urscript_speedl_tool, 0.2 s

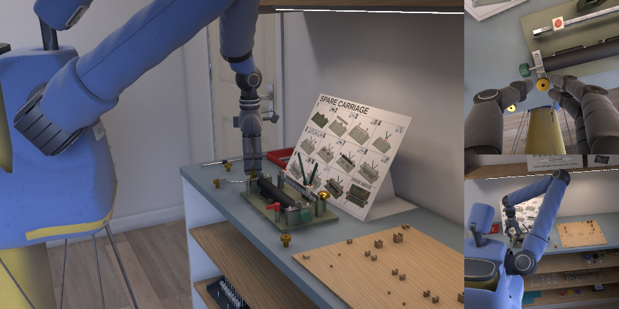R 36 498 1463, 0 100 0, 4 0 -100, 25, tips 0 -24 177, 15 23 178, -15 23 178. Base. Camera 597, -1 30 95, 100 5 0

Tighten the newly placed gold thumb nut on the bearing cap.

speedl(in_tool([-0.007, -0.002, -0.003, 0.03, 0.03, -1.85]), a=5)
rq_move(214)
set_thumb([0.000, 0.000, 0.000])
set_index([0.000, 0.000, 0.000])
set_middle([0.000, 0.000, 0.000])
set_base([0.000, 0.000, 0.00])
